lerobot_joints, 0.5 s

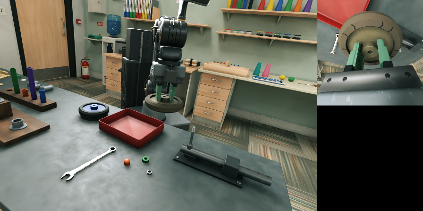R joints 22 6 91 0 82 -6, 440 -156 183, 1 0 -100, 29 96 0, 31. Torso joints 286. Base. Camera 905 -418 366, -82 43 -38, 42 90 11
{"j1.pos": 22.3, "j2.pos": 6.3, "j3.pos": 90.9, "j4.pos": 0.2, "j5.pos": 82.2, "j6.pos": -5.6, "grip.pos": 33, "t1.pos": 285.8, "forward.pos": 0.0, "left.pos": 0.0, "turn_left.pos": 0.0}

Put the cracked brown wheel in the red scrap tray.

{"j1.pos": 35.9, "j2.pos": -3.1, "j3.pos": 105.8, "j4.pos": -0.3, "j5.pos": 77.1, "j6.pos": -13.9, "grip.pos": 0, "t1.pos": 285.8, "forward.pos": 0.0, "left.pos": 0.0, "turn_left.pos": 0.0}
